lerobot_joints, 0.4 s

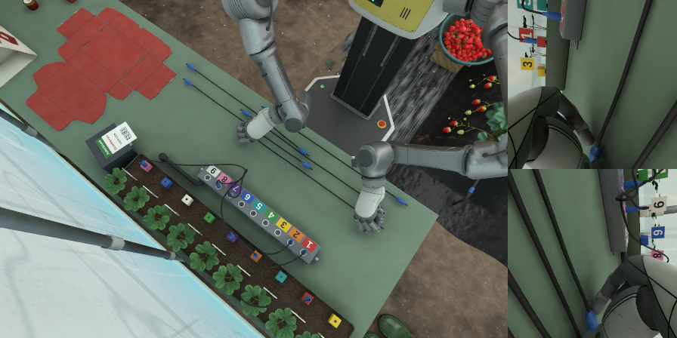R joints 98 20 -125 91 -121 81 -90, 594 -170 827, -2 -70 -71, 100 -2 0, 11, tips 16 31 122, 18 69 123, 7 47 80, -11 43 71. L joints 78 55 -123 115 23 -88 91, 596 363 826, 0 71 -70, -100 -1 0, 10, tips 17 -32 122, 18 -70 124, 7 -47 80, -11 -43 71. Torso joints 721. Base. Camera 932 191 1817, -23 -23 -95, -63 78 -3
{"right_j1.pos": 98.3, "right_j2.pos": 20.0, "right_j3.pos": -125.1, "right_j4.pos": 91.2, "right_j5.pos": -120.6, "right_j6.pos": 81.0, "right_j7.pos": -89.8, "right_grip.pos": 11, "right_thumb_x.pos": 16.5, "right_thumb_y.pos": 31.1, "right_thumb_z.pos": 122.3, "right_index_x.pos": 18.0, "right_index_y.pos": 69.3, "right_index_z.pos": 123.5, "right_middle_x.pos": 7.1, "right_middle_y.pos": 47.0, "right_middle_z.pos": 80.0, "right_ring_x.pos": -10.9, "right_ring_y.pos": 43.2, "right_ring_z.pos": 71.2, "left_j1.pos": 78.1, "left_j2.pos": 55.3, "left_j3.pos": -123.3, "left_j4.pos": 115.5, "left_j5.pos": 22.9, "left_j6.pos": -87.5, "left_j7.pos": 91.0, "left_grip.pos": 9, "left_thumb_x.pos": 16.7, "left_thumb_y.pos": -32.5, "left_thumb_z.pos": 122.4, "left_index_x.pos": 17.9, "left_index_y.pos": -69.5, "left_index_z.pos": 123.6, "left_middle_x.pos": 7.2, "left_middle_y.pos": -47.2, "left_middle_z.pos": 80.1, "left_ring_x.pos": -11.0, "left_ring_y.pos": -43.4, "left_ring_z.pos": 71.3, "t1.pos": 721.4, "forward.pos": 0.0, "left.pos": 0.0, "turn_left.pos": 0.0}

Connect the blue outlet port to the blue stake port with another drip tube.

{"right_j1.pos": 98.3, "right_j2.pos": 19.9, "right_j3.pos": -125.1, "right_j4.pos": 91.3, "right_j5.pos": -120.6, "right_j6.pos": 81.1, "right_j7.pos": -89.5, "right_grip.pos": 6, "right_thumb_x.pos": 16.7, "right_thumb_y.pos": 31.9, "right_thumb_z.pos": 122.0, "right_index_x.pos": 18.8, "right_index_y.pos": 61.1, "right_index_z.pos": 123.6, "right_middle_x.pos": 7.0, "right_middle_y.pos": 47.3, "right_middle_z.pos": 79.6, "right_ring_x.pos": -11.0, "right_ring_y.pos": 43.2, "right_ring_z.pos": 71.3, "left_j1.pos": 78.1, "left_j2.pos": 55.3, "left_j3.pos": -123.2, "left_j4.pos": 115.6, "left_j5.pos": 23.1, "left_j6.pos": -87.2, "left_j7.pos": 90.8, "left_grip.pos": 0, "left_thumb_x.pos": 18.2, "left_thumb_y.pos": -41.0, "left_thumb_z.pos": 122.5, "left_index_x.pos": 19.0, "left_index_y.pos": -62.1, "left_index_z.pos": 124.1, "left_middle_x.pos": 7.1, "left_middle_y.pos": -47.4, "left_middle_z.pos": 79.5, "left_ring_x.pos": -11.0, "left_ring_y.pos": -43.6, "left_ring_z.pos": 70.9, "t1.pos": 720.8, "forward.pos": 0.0, "left.pos": 0.0, "turn_left.pos": 0.0}
